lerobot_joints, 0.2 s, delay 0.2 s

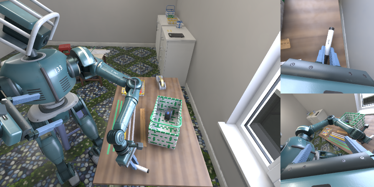R joints 65 31 -25 102 -56 89 -7, 384 -68 439, -27 89 -36, 92 13 -38, 110. L joints 72 27 -92 86 -131 78 91, 561 142 38, 38 18 -91, 42 -91 0, 16. Torso joints 343. Camera 821 -81 770, -56 54 -63, 69 72 1
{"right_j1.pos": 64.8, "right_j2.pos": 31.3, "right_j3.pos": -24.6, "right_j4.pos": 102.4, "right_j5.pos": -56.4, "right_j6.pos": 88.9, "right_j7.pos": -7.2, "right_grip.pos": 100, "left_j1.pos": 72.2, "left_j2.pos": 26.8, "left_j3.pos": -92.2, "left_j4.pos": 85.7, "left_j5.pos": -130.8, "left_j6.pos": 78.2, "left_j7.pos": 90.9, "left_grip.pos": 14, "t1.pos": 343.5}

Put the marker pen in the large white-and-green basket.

{"right_j1.pos": 64.8, "right_j2.pos": 31.3, "right_j3.pos": -24.7, "right_j4.pos": 102.4, "right_j5.pos": -56.4, "right_j6.pos": 88.9, "right_j7.pos": -7.2, "right_grip.pos": 100, "left_j1.pos": 79.2, "left_j2.pos": 40.3, "left_j3.pos": -88.9, "left_j4.pos": 99.0, "left_j5.pos": -123.6, "left_j6.pos": 79.2, "left_j7.pos": 75.2, "left_grip.pos": 1, "t1.pos": 343.5}
